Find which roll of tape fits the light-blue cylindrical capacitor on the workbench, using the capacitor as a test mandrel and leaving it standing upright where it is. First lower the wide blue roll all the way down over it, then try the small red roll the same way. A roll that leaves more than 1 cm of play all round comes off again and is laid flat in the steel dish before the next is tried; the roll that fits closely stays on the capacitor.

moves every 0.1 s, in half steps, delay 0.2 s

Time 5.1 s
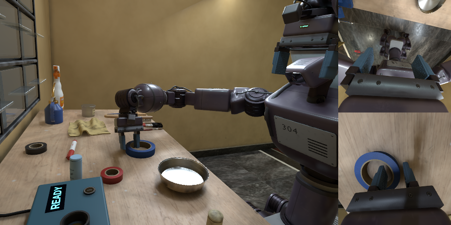C514 R471577412515594471411500453040e515540496 L572499356501600500459500591094e597487281

R500500500500502500460
hold
R500498500500500500500
hold
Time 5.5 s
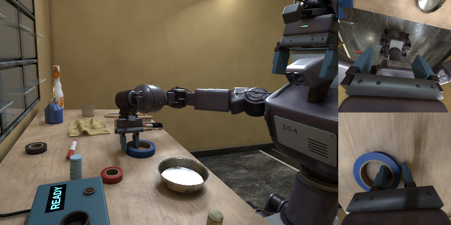C514 R471577412515594471411500454022e515540496 L572499356501600500459500591094e597487281

hold
hold
R500480500
R499458498500502500500
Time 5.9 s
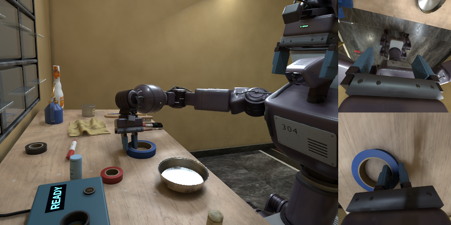C514 R471577412515594471411500454022e515540496 L572499356501600500459500591094e597487281

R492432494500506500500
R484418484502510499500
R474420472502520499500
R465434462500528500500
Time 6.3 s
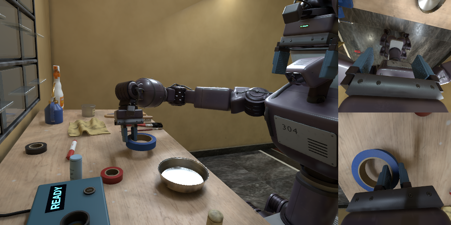C514 R470564411514595470409500458022e513536493 L572499356501600500459500591094e597487281

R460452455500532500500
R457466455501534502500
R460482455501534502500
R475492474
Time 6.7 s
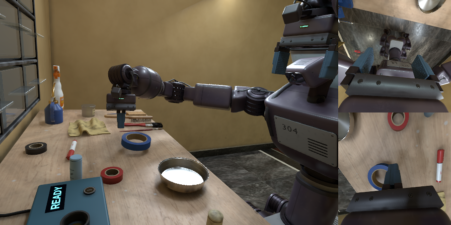C514 R462553402507595468402501479000e510531483 L572499356501600500459500591094e597487281

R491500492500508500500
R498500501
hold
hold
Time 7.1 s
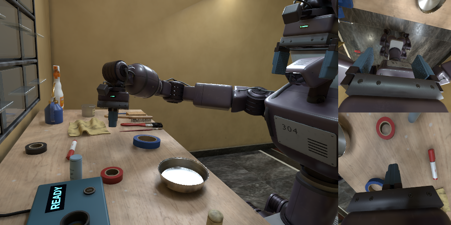C514 R458552399504595468401501489000e508531479 L572499356501600500459500591094e597487281

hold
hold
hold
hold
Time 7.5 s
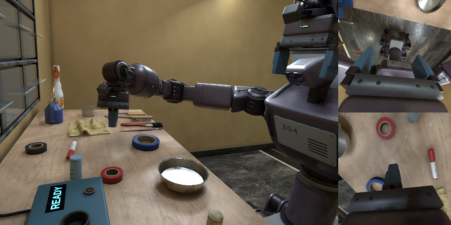C514 R458552399504595468401500489000e508531479 L572499356501600500459500591094e597487281

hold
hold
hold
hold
